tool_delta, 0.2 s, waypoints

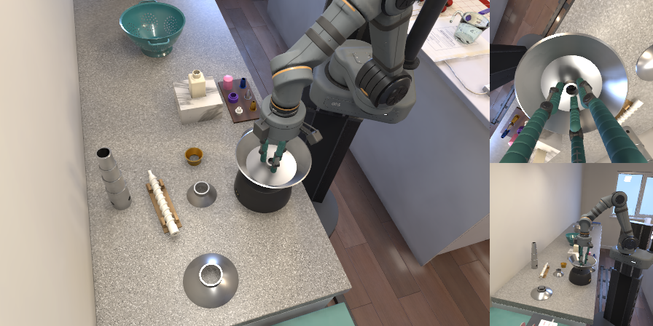R 131 757 576, 1 100 1, 14 1 -99, 33. Base. Camera 912, 6 80 60, 100 -8 0

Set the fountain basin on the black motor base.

R493493507500501499490 B500500500
